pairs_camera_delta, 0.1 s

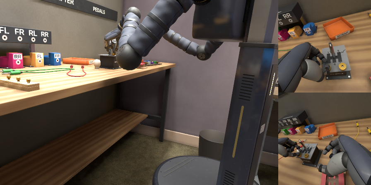R -35 -291 1196, -36 71 -61, -92 -15 37, 17, tips 15 25 125, 15 69 125, 6 44 74, -10 40 66, -21 39 60. L -137 -217 1066, -4 83 55, 99 9 -7, 0, tips 19 -43 119, 15 -68 126, 6 -44 74, -10 -41 66, -22 -39 59. Base. Camera 882, 7 -97 -22

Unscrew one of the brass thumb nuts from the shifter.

R: position x=+0 y=+0 z=+1 rotation rx=-0.1 ry=+0.0 rz=+0.0 grip=-1 thumb thumb_x=+0 thumb_y=+0 thumb_z=+0 index index_x=-1 index_y=+0 index_z=+0 middle middle_x=+0 middle_y=+0 middle_z=+0 ring ring_x=+0 ring_y=+0 ring_z=+0 little little_x=+0 little_y=+0 little_z=+0 | L: position x=+8 y=+13 z=+4 rotation rx=-1.6 ry=+5.5 rz=+0.2 grip=+46 thumb thumb_x=-10 thumb_y=+47 thumb_z=+4 index index_x=+0 index_y=+0 index_z=+0 middle middle_x=+0 middle_y=+0 middle_z=+0 ring ring_x=+0 ring_y=+0 ring_z=+0 little little_x=+0 little_y=+0 little_z=+0 | base forward=+0 left=+0 turn_left=+0.0
